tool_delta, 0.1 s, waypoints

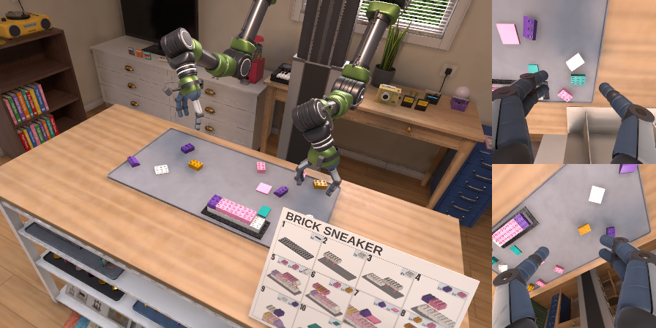R -144 541 919, -2 100 2, -60 -2 80, 76, tips 0 -47 145, 12 46 146, -12 46 146. L 263 638 730, -2 100 1, 86 2 -50, 77, tips 0 48 145, 12 -46 147, -12 -46 147. Base. Camera 1662, 5 61 79, 100 -8 0

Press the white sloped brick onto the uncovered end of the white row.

R500500501500500500501t500500500i500500500m500501500 L497497580500498432501t500500499i500500500m500500500 B500500500
